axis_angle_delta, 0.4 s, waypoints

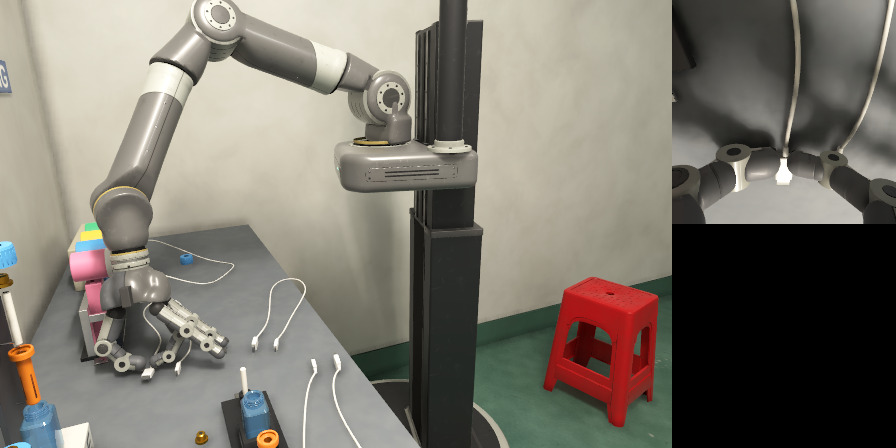R 528 378 10, -9 21 -97, -99 -13 6, 5, tips 0 -15 158, 30 125 157, 0 13 160, -30 125 157. Base. Camera 234 1105 462, -6 -96 -28, -100 7 -4

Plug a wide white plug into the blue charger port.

position: 0.0 -0.4 -0.6; rotation: -0.48 0.85 -0.22 0.2; gripper: 0.5; thumb: 0.0 0.0 0.0; index: 0.0 0.0 -0.1; middle: 0.0 0.1 0.1; ring: 0.0 0.0 -0.1
base: 0.0 0.0 0.0
